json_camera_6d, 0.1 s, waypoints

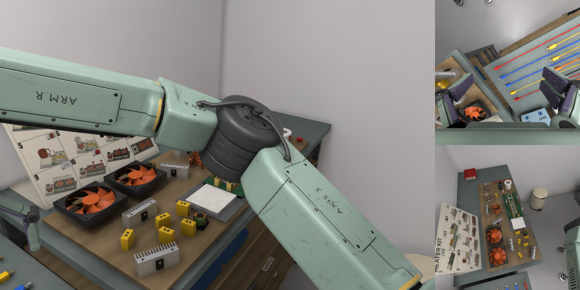R -301 148 394, -4 91 42, -87 17 -45, 120. Base. Camera 514, 4 -90 -42
{"arm": {"position": [-0.301, 0.148, 0.394], "rotation": [0.483, 0.388, -0.785, -0.875, 0.174, -0.452], "gripper": 0.120}, "base": [0.000, 0.000, 0.000]}

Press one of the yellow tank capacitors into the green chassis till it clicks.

{"arm": {"position": [-0.301, 0.148, 0.393], "rotation": [0.483, 0.388, -0.785, -0.875, 0.174, -0.452], "gripper": 0.120}, "base": [0.030, -0.061, 0.053]}
